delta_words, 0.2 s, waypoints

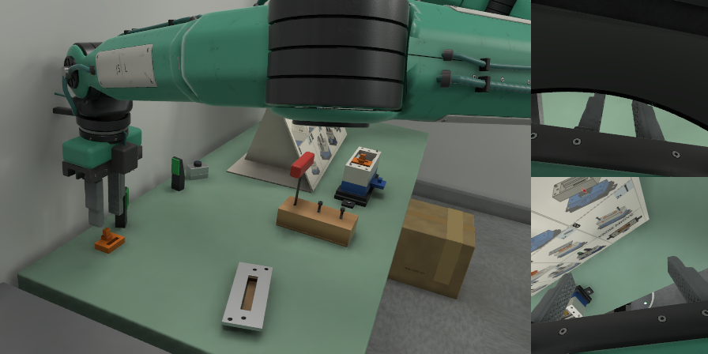R 239 188 1203, 0 100 0, 67 0 74, 110. L -194 358 614, 0 100 0, 39 0 92, 32. Camera 1217, 5 41 91, 99 -12 0

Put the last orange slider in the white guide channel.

R right 0 L down 17
